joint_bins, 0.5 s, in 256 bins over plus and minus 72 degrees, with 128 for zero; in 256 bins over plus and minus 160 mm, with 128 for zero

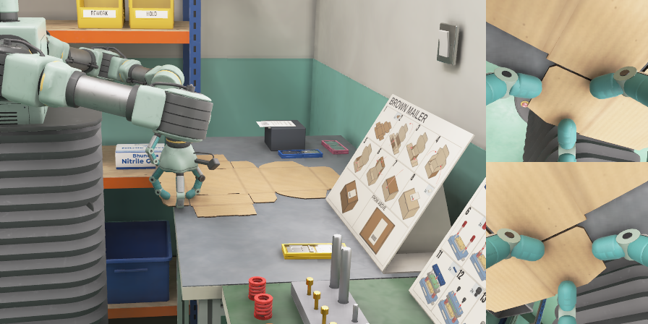R joints 80 28 -98 117 -131 90 38, 399 -51 754, 1 14 -99, -89 -45 -7, 46, tips 0 -30 133, 28 16 133, -26 15 133. L joints 65 59 -78 117 -131 98 -5, 413 263 754, -1 -14 -99, 85 -53 7, 46, tips 0 30 133, 28 -16 133, -26 -15 132. Torso joints 269. Base. Camera 214 -1596 1288, 21 94 -27, 98 -21 2

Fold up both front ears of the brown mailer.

131 128 131 130 131 130 128 78 128 128 128 127 127 128 128 128 128 131 129 130 131 130 131 129 78 128 128 128 127 129 128 128 128 128 128 128 128 128
